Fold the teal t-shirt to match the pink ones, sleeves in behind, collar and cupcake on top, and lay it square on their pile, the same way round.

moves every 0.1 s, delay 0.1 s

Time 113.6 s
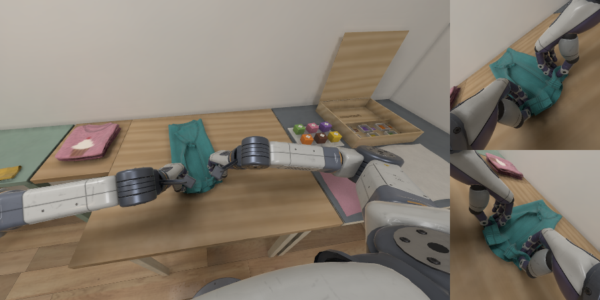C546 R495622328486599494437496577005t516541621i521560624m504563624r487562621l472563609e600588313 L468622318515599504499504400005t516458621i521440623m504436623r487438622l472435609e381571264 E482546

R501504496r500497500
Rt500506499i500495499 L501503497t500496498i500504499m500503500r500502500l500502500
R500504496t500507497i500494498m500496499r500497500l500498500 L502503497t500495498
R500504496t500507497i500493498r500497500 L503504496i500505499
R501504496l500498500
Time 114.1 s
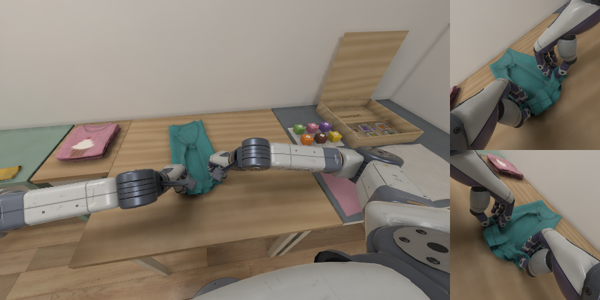C546 R495622327486599494437496577003t517542621i521559624m504561624r487559622l472560609e600588313 L468622317514599504499504400003t516458621i521441624m504439623r487441621l472439609e381571265 E482546

R501504497 L502503497
Lm500502501r500501500l500501500
hold
Lt500494499i500505499
Rt500508498m500497500 L500504499t500494498m500502500r500501500
Li500506499l500501500
Ri500493498r500498500 Lt500493498m500503500r500502500l500502500
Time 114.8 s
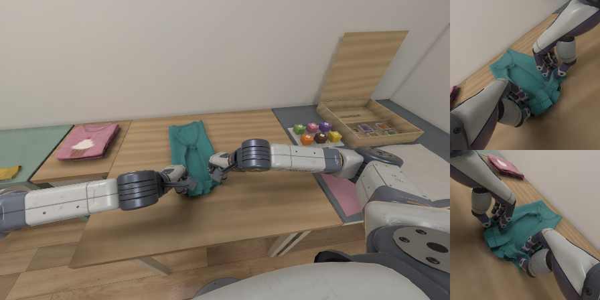C546 R495622327486599494437496577003t517542622i521559625m504560624r487557622l472558609e600588313 L469622317515599504499504400002t516458621i521442625m504440624r487442621l472440609e381571265 E482546

Rt500508497i500492498m500496499l500499500
R501504499r500498500 Li499506498
Rt500509497i499491497r500498500l500498500 Lt500492497i499507498m500503500r500501500l500501500
Rm501496499 Lr500501500
hold
Rr501498500 Lt501491497r500501500l500501500
Rm500496499 Li500508498m500503500r500501500
hold
Rt500510496i500491497 Li500508497m501504499r500501500
Lt500490496i500509497r500502500l500501500
hold
Rm500496499
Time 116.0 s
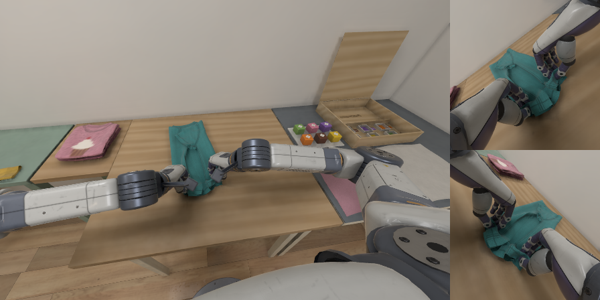C546 R495622326486599494437496577002t517542622i521559625m504559625r488555622l472556609e600588313 L469622317515599504499504400001t517458622i521442625m505442624r487446622l472444609e381571265 E482546

hold
Li499508497
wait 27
R501502499 L500501499
R501499499 L500498499
R500496500m500495498 L500496500
R500494501l500499500 L500493501
R500491501 L500491501
